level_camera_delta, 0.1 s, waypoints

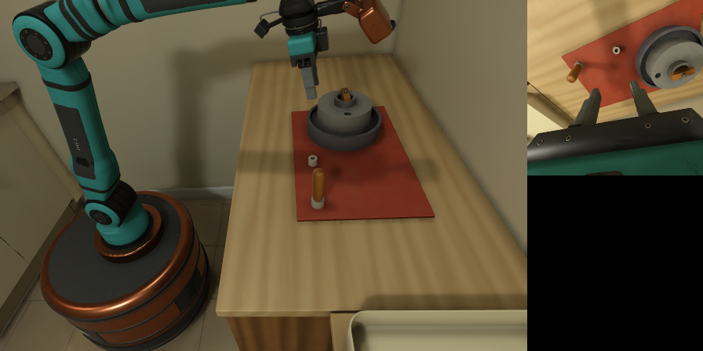R 75 327 623, 17 99 -3, 19 0 98, 49. Camera 567, -6 68 73, 100 9 0

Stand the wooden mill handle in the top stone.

R455499420498505493500
